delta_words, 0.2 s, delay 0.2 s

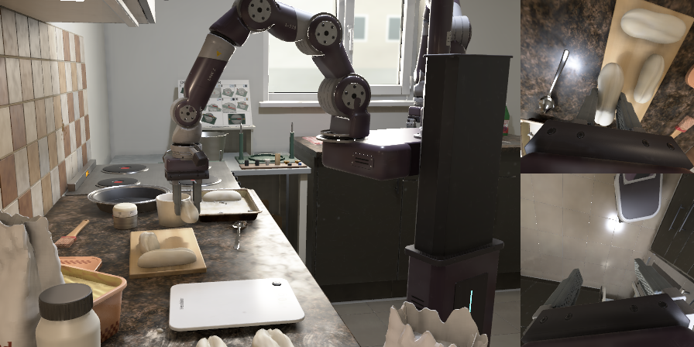R 544 235 1688, 1 100 2, -84 2 -53, 94. L -169 315 1139, -1 100 0, -96 -1 -29, 34. Base. Camera 407, 0 20 98, 100 0 0

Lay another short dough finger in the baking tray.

R away 1 tipaway 0 L right 11 up 14 away 71 ccw 17 close 1
